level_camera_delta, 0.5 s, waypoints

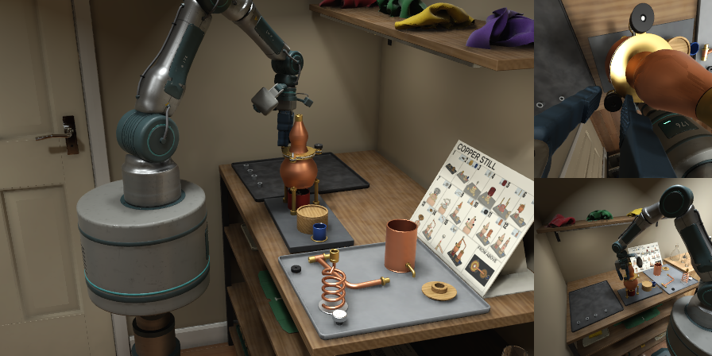R 41 596 1860, -6 98 -16, -27 -17 -95, 34. Base. Camera 825, -1 36 93, 100 2 0

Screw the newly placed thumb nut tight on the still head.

R514500503500394499483 B500500500
